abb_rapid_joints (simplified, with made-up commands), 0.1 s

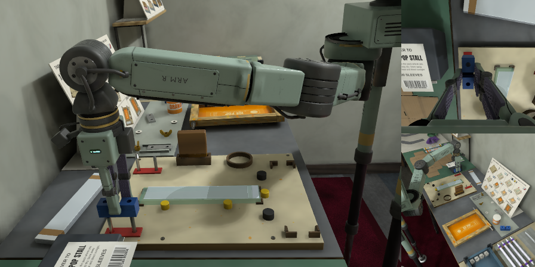R joints -66 103 84 57 82 102 8, 742 390 96, 0 0 -100, 0 -100 0, 23. Torso joints 585. Base. Camera 529 888 454, 9 -90 -42, -100 -7 -7
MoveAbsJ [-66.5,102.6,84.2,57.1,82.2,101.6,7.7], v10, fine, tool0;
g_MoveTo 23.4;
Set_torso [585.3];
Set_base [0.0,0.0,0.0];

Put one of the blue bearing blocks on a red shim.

MoveAbsJ [-66.5,102.4,84.3,57.1,82.3,101.4,7.7], v10, fine, tool0;
g_MoveTo 14.2;
